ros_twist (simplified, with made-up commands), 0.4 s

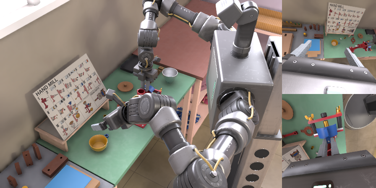R 421 -184 883, 0 -1 -100, -90 43 0, 12. L 512 272 1116, 60 -45 -66, -60 -80 0, 110. Base. Camera 318 1047 1908, 8 -75 -65, -99 -10 0

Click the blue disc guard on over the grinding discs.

right_twist: {linear: {x: 0.001, y: 0.000, z: 0.000}, angular: {x: 0.00, y: 0.00, z: 0.00}}
right_gripper: {position: 0.026}
left_twist: {linear: {x: 0.000, y: 0.000, z: 0.000}, angular: {x: 0.00, y: 0.00, z: 0.00}}
left_gripper: {position: 0.110}
cmd_vel: {linear: {x: 0.000, y: 0.000}, angular: {z: 0.000}}
